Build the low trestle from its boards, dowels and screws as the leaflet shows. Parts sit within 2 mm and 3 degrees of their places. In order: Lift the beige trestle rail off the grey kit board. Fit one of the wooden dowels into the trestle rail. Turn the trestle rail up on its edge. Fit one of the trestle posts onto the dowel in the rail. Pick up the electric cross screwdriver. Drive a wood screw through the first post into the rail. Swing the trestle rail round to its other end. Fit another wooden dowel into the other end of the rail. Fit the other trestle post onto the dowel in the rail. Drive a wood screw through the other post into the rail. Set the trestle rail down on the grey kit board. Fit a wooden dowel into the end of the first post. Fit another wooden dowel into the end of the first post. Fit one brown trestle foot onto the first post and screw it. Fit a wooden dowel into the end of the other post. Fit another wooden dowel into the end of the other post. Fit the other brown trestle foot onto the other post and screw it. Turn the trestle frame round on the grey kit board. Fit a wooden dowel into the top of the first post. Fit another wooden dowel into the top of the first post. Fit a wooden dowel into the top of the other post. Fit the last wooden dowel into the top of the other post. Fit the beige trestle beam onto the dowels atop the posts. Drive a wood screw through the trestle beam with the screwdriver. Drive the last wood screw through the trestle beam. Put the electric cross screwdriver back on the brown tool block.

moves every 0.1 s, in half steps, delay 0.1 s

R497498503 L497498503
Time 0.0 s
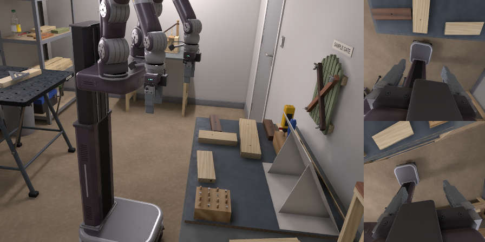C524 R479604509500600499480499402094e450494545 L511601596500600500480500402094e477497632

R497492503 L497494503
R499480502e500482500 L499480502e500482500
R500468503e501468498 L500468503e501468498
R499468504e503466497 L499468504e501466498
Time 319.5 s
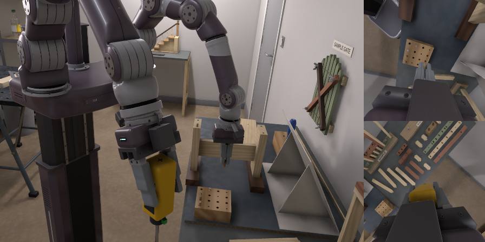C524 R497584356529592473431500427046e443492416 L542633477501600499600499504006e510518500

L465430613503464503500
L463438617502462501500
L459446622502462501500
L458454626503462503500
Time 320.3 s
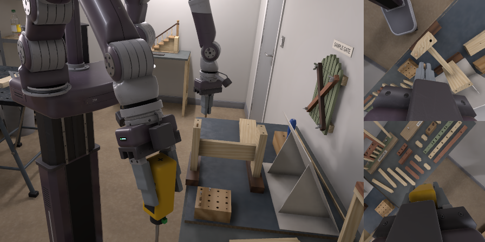C524 R497584356529592473431500427046e443492416 L526611524501600499584500553006e495492531

L484516545504486501500e508508518
L492510525503492500500e505506510
L495504512e505504504
L498500506e503502503
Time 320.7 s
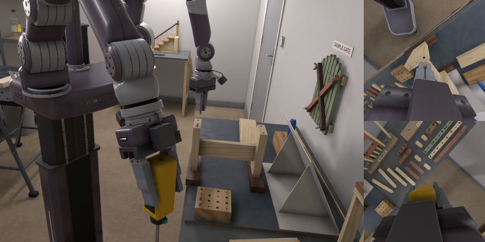C524 R497584356529592473431500427046e443493416 L523613535500600500578500563006e495493536

Le502502501
hold
hold
hold
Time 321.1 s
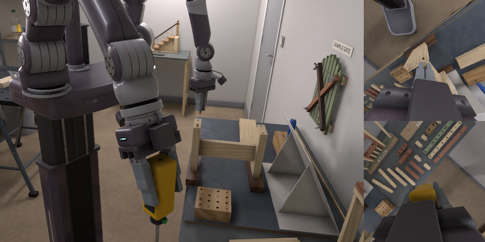C524 R497584356529592473431500427046e443493416 L522614535500600500578500563006e495493536

L493518502
L486536504
L489534504
L495520503498500499500
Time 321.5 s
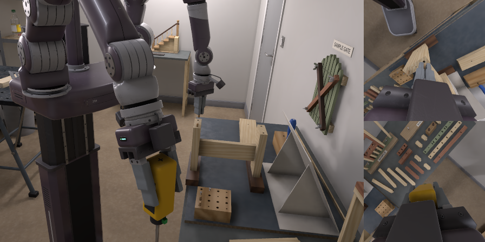C524 R497584356529592473431500427046e443493416 L521619535500600500578500563006e498495536

L499512502
L497512503
L497512503
L499510502
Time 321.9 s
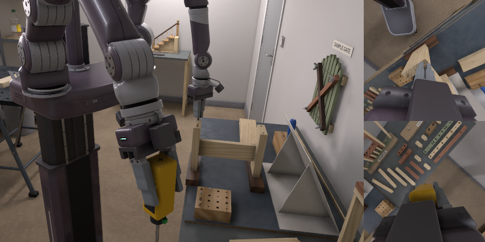C524 R497584356529592473431500427046e443492416 L521622535500600500578500563006e500498536

L499508502
hold
hold
L497502503
L499500502500500500510
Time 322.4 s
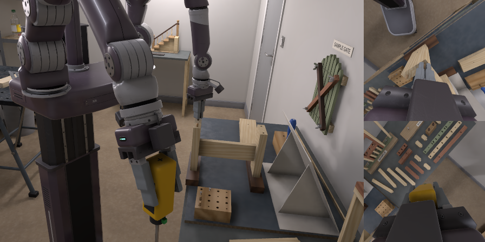C524 R497584356529592473431500427046e443493416 L521622535500600500578500563006e501499536

L499498502500500500508
hold
hold
L496496502
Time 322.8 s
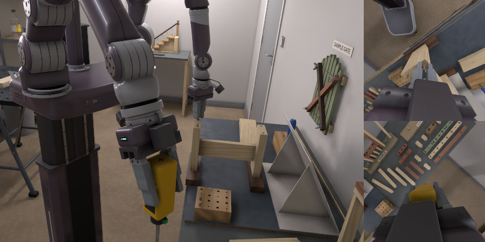C524 R497584356529592473431500427046e443493416 L521622535500600500578500563014e501499536

L496482502
L499468502
L502472501
L499488502
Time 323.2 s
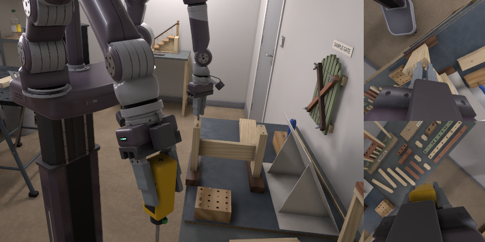C524 R497584356529592473431500427046e443493416 L521618535501600500578500563014e498496536

hold
hold
L499498502499500502486
hold
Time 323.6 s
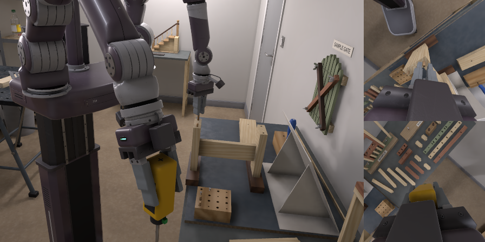C524 R497584356529592473431500427046e443493416 L521617535500600500578500563014e497495536

L497498503500500500500
hold
L497504500
L497510500
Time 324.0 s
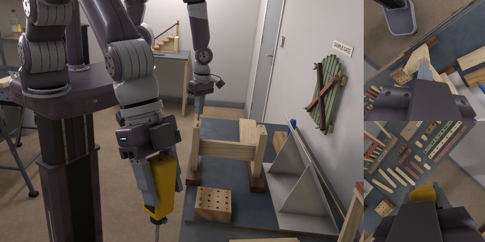C524 R497584356529592473431500427046e443493416 L521617535500600500578500563000e497495536

L499516502
L500518503
L500520503
L500526503
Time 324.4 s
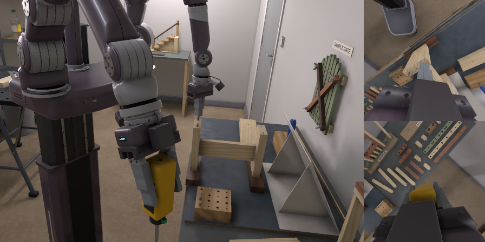C524 R496584356529592473431500427046e443492416 L521620535500600500578500563000e499497536

L499530502
L497532503
L497532503
hold
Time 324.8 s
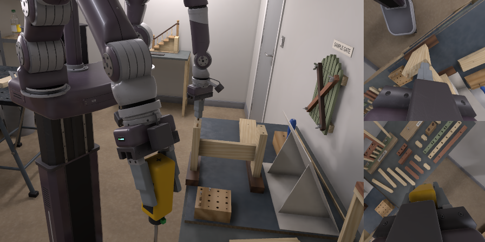C524 R496584356529592473431500427046e443493416 L521621535501600500578499563000e501498536

hold
hold
L500500503
L505474497499502502500
L526460470500512500500
